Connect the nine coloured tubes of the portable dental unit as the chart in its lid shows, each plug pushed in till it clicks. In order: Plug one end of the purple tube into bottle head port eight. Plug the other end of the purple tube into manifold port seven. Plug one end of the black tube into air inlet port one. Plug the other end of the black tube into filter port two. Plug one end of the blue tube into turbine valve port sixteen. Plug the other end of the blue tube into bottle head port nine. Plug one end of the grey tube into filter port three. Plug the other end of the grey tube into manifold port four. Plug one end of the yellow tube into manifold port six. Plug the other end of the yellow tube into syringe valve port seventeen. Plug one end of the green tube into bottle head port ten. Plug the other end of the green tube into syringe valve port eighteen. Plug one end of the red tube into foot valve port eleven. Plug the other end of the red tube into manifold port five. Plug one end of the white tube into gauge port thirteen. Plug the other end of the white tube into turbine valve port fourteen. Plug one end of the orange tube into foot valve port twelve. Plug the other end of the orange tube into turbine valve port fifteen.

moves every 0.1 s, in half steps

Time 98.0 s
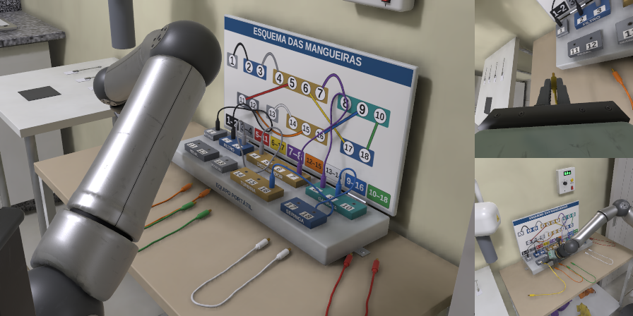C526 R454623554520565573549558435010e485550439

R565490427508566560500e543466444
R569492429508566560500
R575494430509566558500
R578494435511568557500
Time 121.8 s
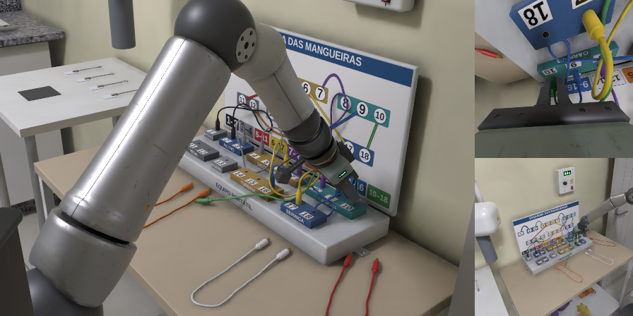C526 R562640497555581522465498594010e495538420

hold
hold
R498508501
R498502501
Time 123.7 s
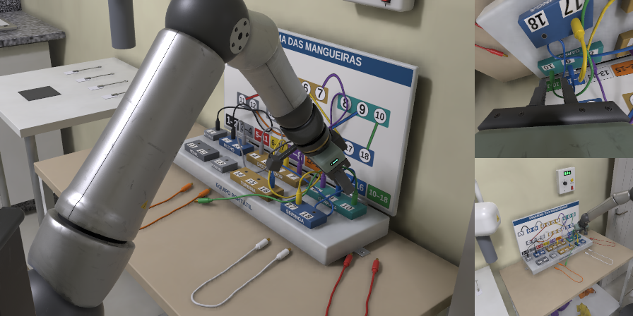C526 R556631496553582522466497594028e493534416

R430454504506514521500
R413468511508524534500
R397484524510530543500
R387496534508536547500e506506505
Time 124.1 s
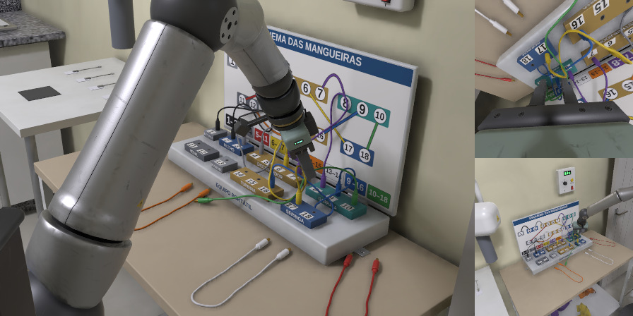C526 R539625499537591520484486598028e489530412

R386502542505538549500
R388506548502540549500
R386510552499540548500
R394514549495538546500
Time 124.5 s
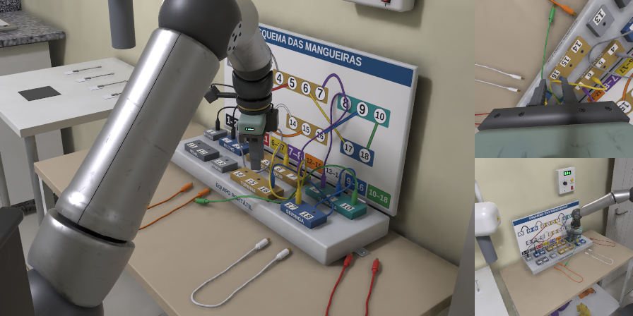C526 R514626509508599515520484597028e491534418

R404516543492536542500e514538542
R414520536493530533500
R431528528494522525500
R449532522495514516500
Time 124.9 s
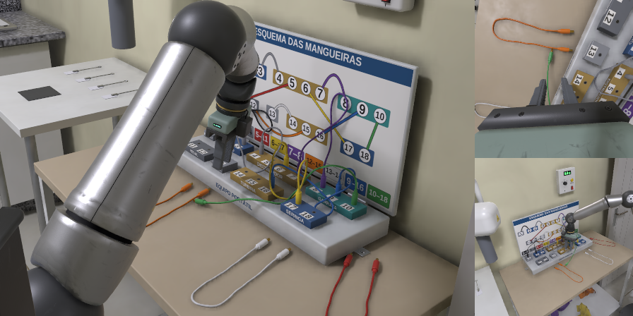C526 R493632518483598509545499589028e492542427

R467532516499506508500
R480524507
R494512502500500500500
hold
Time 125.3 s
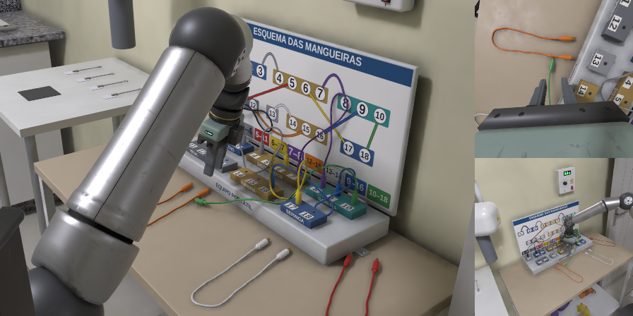C526 R490636519481598509547500589028e492544430

hold
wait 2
R496510501503504500495
R490520503504508502500
R484530502507514502500
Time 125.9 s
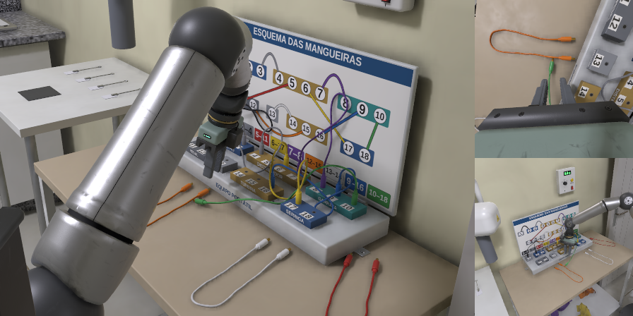C526 R489638519481597512549499587023e492544430

R481538505510522503500
R479546506512528506500
R482552506513528507500
R487550503509520505500e510510503
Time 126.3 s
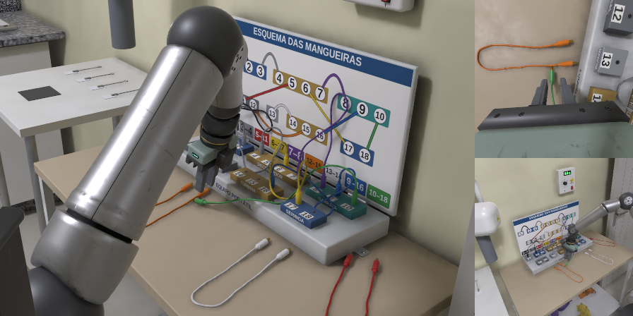C526 R484648521481595524565494576023e491544430

R491544502505510504500
R497534502503504500500
R497524500
R497512500
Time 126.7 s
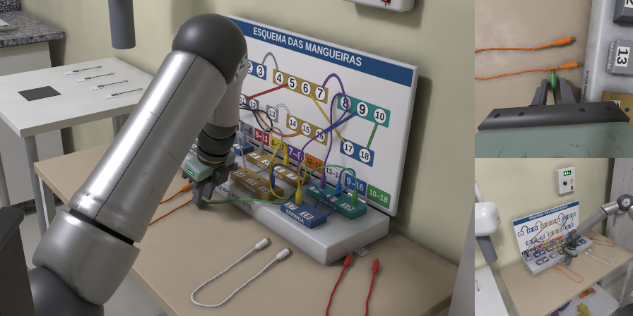C526 R483656521481594527569493572023e493547432

R500504500
hold
R500500500500500500477
hold
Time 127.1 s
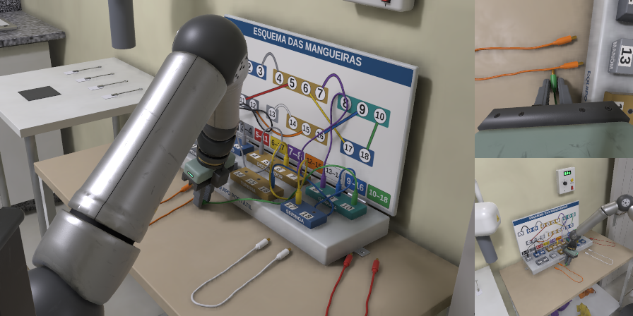C526 R483656521481594527569493572011e493547432

hold
hold
hold
hold
R501482502
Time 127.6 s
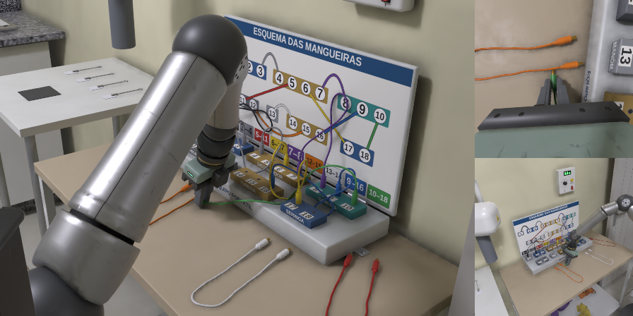C526 R483656521481594527569493572010e493547432

R503462500
R505446496
R509434495502498499500
R518420491503492488500
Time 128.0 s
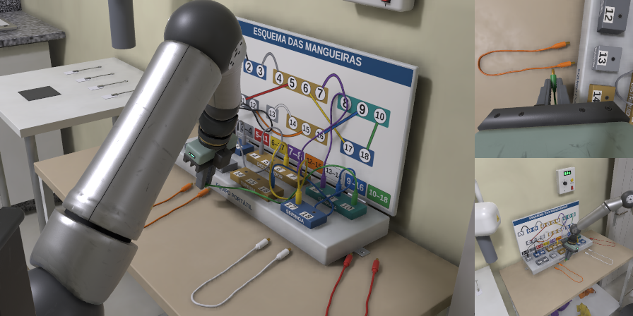C526 R485643520482594528568491573010e491542428

R529410482505482474500e469448456
R546408472506470455500e457440447
R568412463508462441500
R580422456503458435500
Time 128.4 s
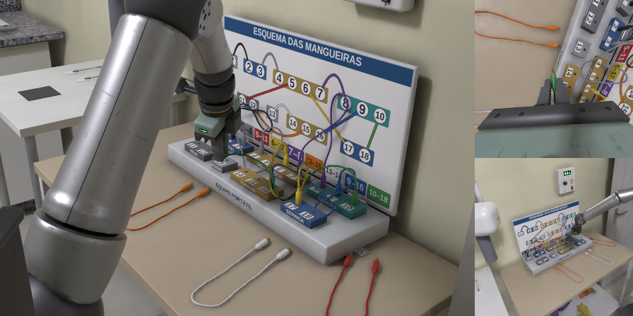C526 R497623513510594532540467586010e481529416

R592436449498458431500
R600454446490458432500
R605466442485460431500
R609484442479464430500e474486482
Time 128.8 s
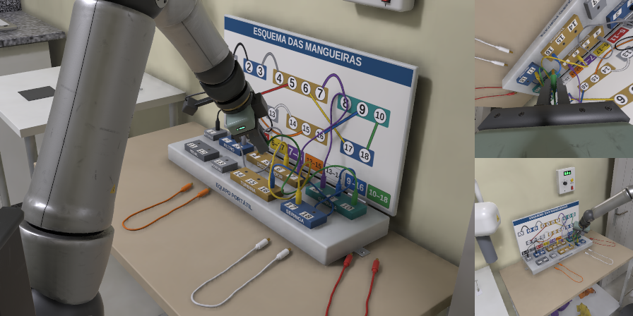C526 R519613501547582534492466594010e471521406

R606498441475468431500e485496497
R597520446473474435500e493506518
R580540456475480444500e505516536
R554558471481486462500
